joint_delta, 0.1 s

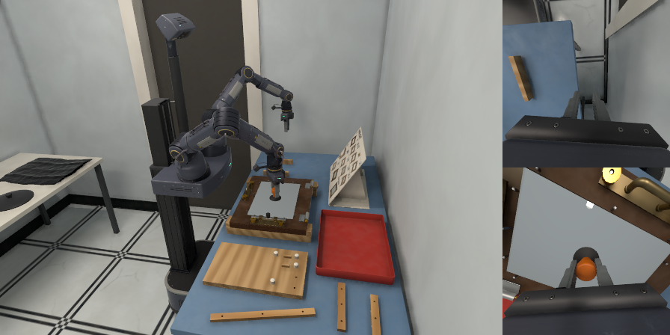R joints 15 52 31 104 -61 52 26, 458 -134 103, 0 0 -100, -49 87 0, 32. L joints 55 39 15 71 -28 59 -41, 413 599 151, 0 0 -100, 16 99 0, 24. Torso joints 594. Base. Camera 695 -1442 907, -23 86 -45, 97 23 -5

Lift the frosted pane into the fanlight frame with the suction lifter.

R499504496501496495504488 B500500500
